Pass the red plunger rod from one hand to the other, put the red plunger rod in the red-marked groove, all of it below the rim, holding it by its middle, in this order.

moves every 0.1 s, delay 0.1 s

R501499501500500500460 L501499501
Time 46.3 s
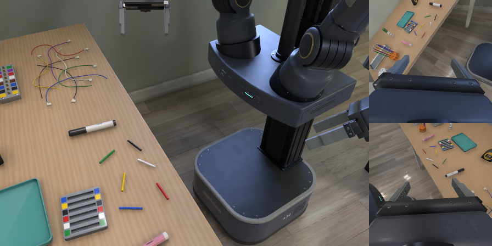C543 R474618465502564423400498496110e522542557 L567624370423563511545541580110e614541427

R502502494502498499460
R503507484504495497460
R505513470508492495500
R506517459510489493460
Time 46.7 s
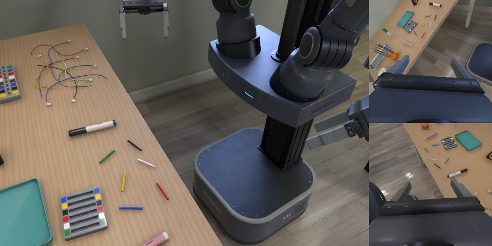C543 R475620460507567426400501491097e519542554 L567624370423563511545541580110e614541427

R508518451511487493460
R509519448511487493460
R510518449510488495463
R510518447508488496500
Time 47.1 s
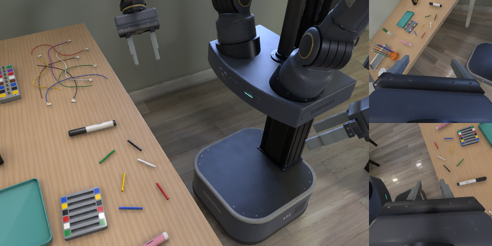C543 R478628440527576441404514475040e503546535 L567624370423563511545541580110e614541427

R509517448506489498500
R509518448505490499500
R509519448504490501500 L500499501
R509520449503491502500
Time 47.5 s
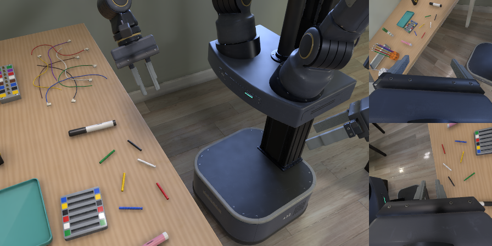C543 R482636418538580453410520462024e495556511 L567624370423563511545541580110e614541427

R509520449502492503500
R509522449501493505500
R509524450500494506500
R509526451499495508500
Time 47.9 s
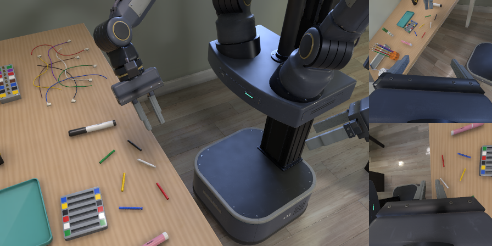C543 R485645396538584461414517452024e494570489 L567624370423563511545541580110e614541427

R508529451498496509500
R507530452497497510500
R506528460497499509500
R504520471498500508500
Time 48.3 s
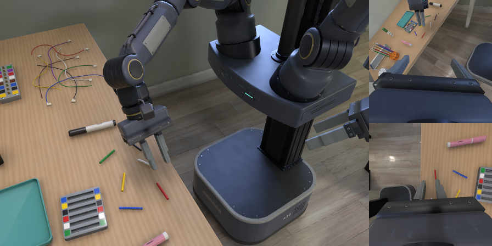C543 R489658376530587462416506447024e500589471 L567624370423563511545541580110e614541427

R502511483498500505500
R501504494
R499500500499500501500
hold
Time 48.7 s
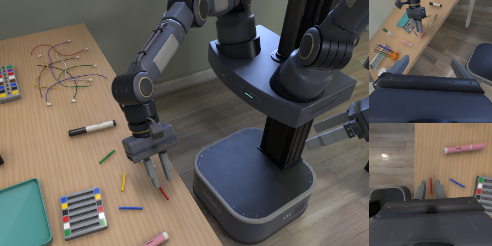C543 R490662369526588461416500446024e505599464 L567624370423563511545541580110e614541427

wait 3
R500498502
R500498503
hold
R500498502
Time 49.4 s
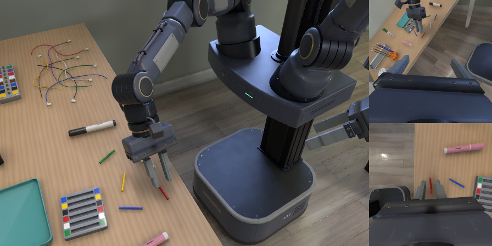C543 R489662369525588461416500446024e505598464 L567624370423563511545541580110e614541427

hold
hold
R503510499
R504520497500501500500
